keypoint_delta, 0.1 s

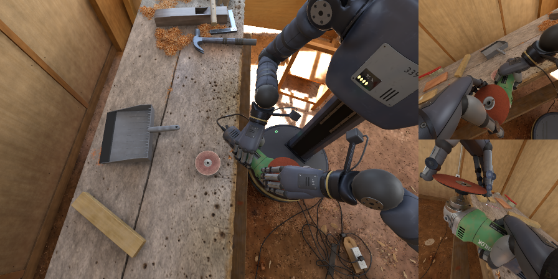R 139 673 199, 9 90 -42, -60 -28 -75, 27, tips 21 26 121, 20 74 124, 3 62 123, -12 65 121, -29 70 109. L 206 564 128, 5 97 24, 99 -3 -10, 96, tips 15 11 124, 22 -105 124, 4 -101 126, -13 -98 121, -28 -97 106. Camera 793, -1 92 38, 100 1 0

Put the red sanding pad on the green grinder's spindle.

R500495501493496489510504511t502546476i500468490m501493496r500500500l501497500 L501503500488501501513500498t500478504i499513504m500507500r500500500l500498500
